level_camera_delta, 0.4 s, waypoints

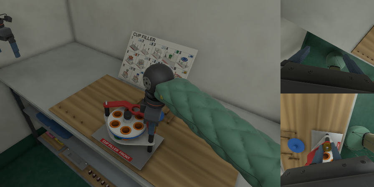R 63 488 421, 0 100 0, -25 0 -97, 25. L -624 409 799, 0 100 0, 94 0 -33, 110. Base. Camera 647, 3 62 78, 100 -4 0

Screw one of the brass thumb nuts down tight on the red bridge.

R500500500500510500490 L500500500 B500500500
